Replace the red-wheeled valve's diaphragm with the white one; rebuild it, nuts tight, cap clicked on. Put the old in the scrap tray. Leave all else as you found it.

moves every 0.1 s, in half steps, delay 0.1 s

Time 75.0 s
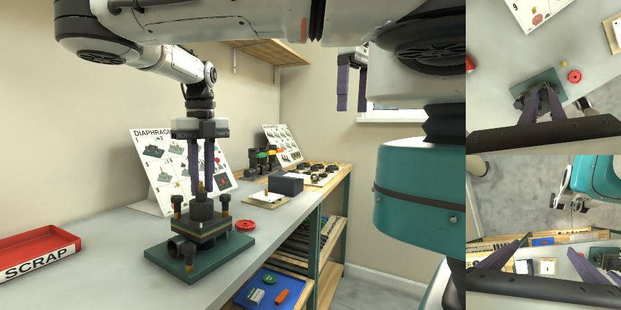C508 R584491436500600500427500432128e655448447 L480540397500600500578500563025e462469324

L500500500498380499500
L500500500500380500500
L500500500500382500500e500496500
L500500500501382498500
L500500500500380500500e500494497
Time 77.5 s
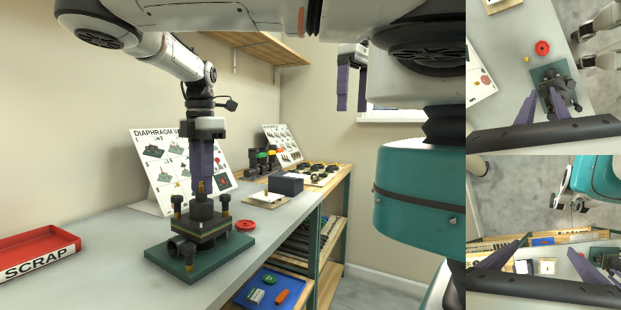C508 R584491436500600500427500432128e654448447 L479540397500600499557499418032e463464325

L502500501502620501500
L502500501500620500500e500500500
L500502500500618500500
L500500500500618500500
L500500500500618500500e500504500
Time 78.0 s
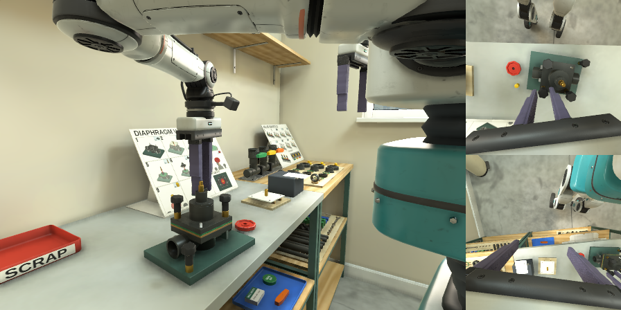C508 R584491436500600500427500432128e654448447 L480540397500600500451500413033e463466324

L500500500500618500500
L500500500499620502500
L500500500500620503500e500500500
L500500500500618500500
L500500500500618500500
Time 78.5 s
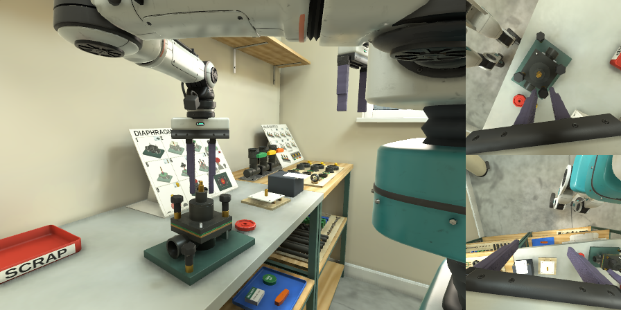C508 R584491436500600500427500432128e654448447 L480540397500600500400500506033e463467324

L500502500500618500500e500502500
L500500500500620500500
L500498500500620500500
L500500500502618501500e500502503
L500502500502618501500
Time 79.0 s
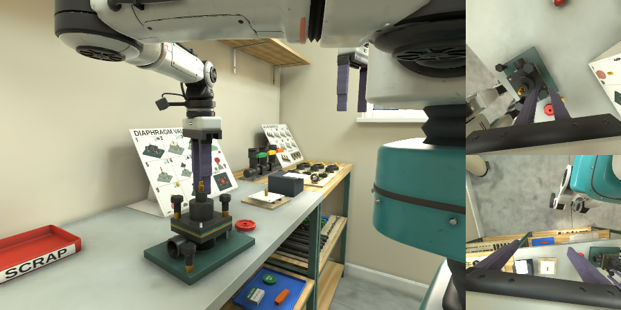C508 R584491436500600500427500432128e654448447 L480540397500600500461500592033e462468324

L500500500500618500500
L500500500500618500500e500502500
L499500502502620501500
L500500500502620501500
L500500500500618500500e500502500
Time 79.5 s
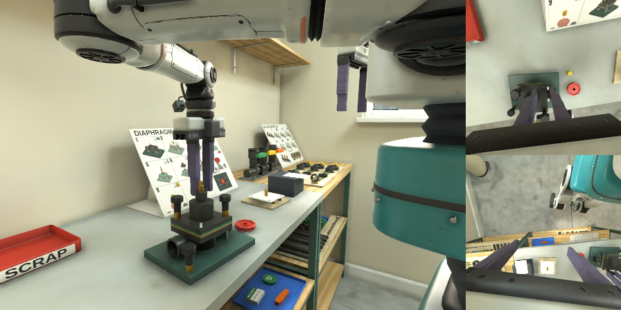C508 R584491436500600500427500432128e654448447 L480540397500600500566500575033e462469324

L500500500500610500483
L500500500500570500500
L501500498500526500500
hold
L500500500500500500500
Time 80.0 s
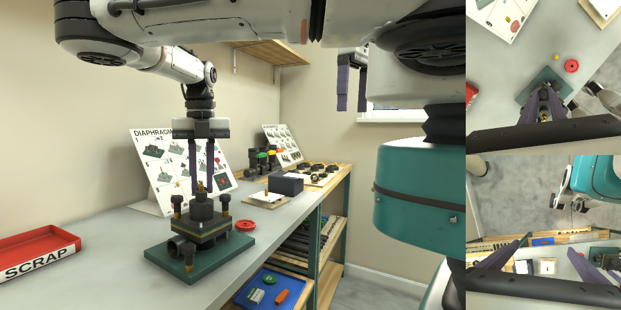C508 R584491436500600500427500432128e654448447 L480540397500600500598500520025e462470324

hold
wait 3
L498500499500450500500
L498500499500400500500e500492497
L500500500500384500500
L500498500500382500500
